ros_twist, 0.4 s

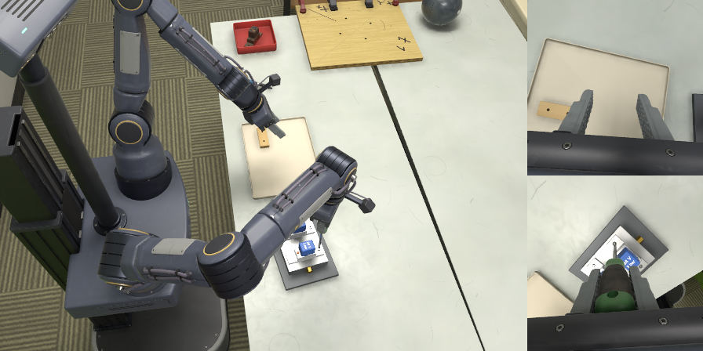R 521 -139 199, 0 0 -100, -56 -83 0, 32. L 458 207 166, 54 1 -84, 14 -99 8, 51. Base. Camera 301 -703 1220, 7 57 -82, 99 -13 0

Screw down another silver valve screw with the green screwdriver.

right_twist: {linear: {x: 0.001, y: 0.000, z: -0.016}, angular: {x: 0.00, y: 0.01, z: 0.50}}
right_gripper: {position: 0.001}
left_twist: {linear: {x: 0.000, y: 0.000, z: 0.000}, angular: {x: 0.00, y: 0.00, z: 0.00}}
left_gripper: {position: 0.051}
cmd_vel: {linear: {x: 0.000, y: 0.000}, angular: {z: 0.000}}
